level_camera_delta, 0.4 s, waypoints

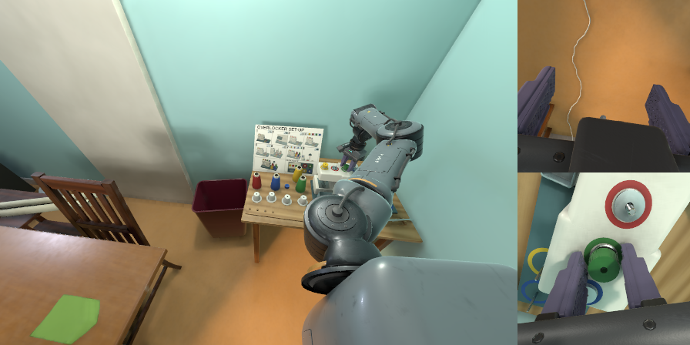R 458 600 670, 0 100 0, -45 0 89, 36. L -302 792 -54, 0 100 0, 7 0 100, 94. Base. Head -86 44. Camera 801, 0 69 72, 100 0 0

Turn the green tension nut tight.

R500500500500399500500 L500500500 B500500500
